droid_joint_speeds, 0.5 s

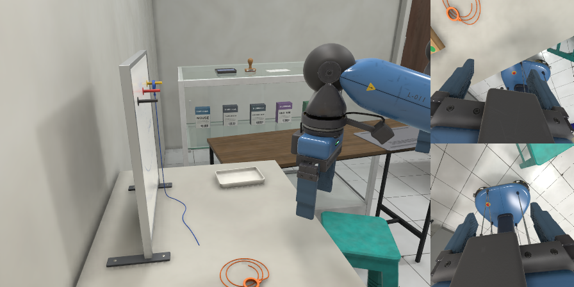R joints -28 1 114 0 -115 28, 383 -53 133, 0 0 -100, 0 -100 0, 94. L joints 17 20 89 0 -109 -17, 529 355 133, 0 0 -100, 0 -100 0, 94. Torso joints 801. Base. Camera 396 854 426, 53 -77 -36, -83 -56 -3

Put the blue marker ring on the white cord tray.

[-0.02, -0.01, 0.02, -0.01, -0.01, 0.01, 0.00, 0.01, -0.02, 0.04, 0.00, -0.01, -0.01, 0.00, 0.000, 0.025, -0.009, 0.000]
